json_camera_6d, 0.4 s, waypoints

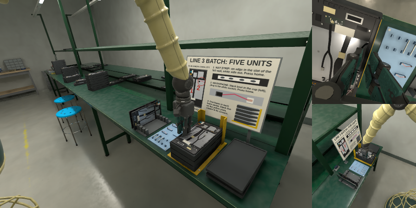R 133 122 693, 10 91 40, -66 -24 71, 18. Camera 503, -9 -91 -41
{"arm": {"position": [0.133, 0.122, 0.693], "rotation": [-0.744, 0.338, -0.577, -0.661, -0.244, 0.710], "gripper": 0.018}}

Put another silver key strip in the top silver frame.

{"arm": {"position": [0.131, 0.114, 0.690], "rotation": [-0.744, 0.338, -0.577, -0.661, -0.243, 0.710], "gripper": 0.021}}
